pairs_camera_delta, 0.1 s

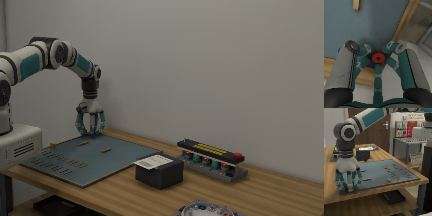R -301 100 2002, -4 97 25, -31 -25 92, 40, tips 0 -28 147, 27 -9 146, 17 23 146, -16 23 147, -26 -9 146. Base. Camera 644, 4 -97 -26

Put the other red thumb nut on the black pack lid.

position x=+1 y=+0 z=-1 thumb thumb_x=+0 thumb_y=-1 thumb_z=-1 index index_x=+0 index_y=+1 index_z=+0 middle middle_x=+0 middle_y=+1 middle_z=+0 ring ring_x=+0 ring_y=+0 ring_z=+0 little little_x=+0 little_y=+0 little_z=+0 | base forward=+0 left=+0 turn_left=+0.0
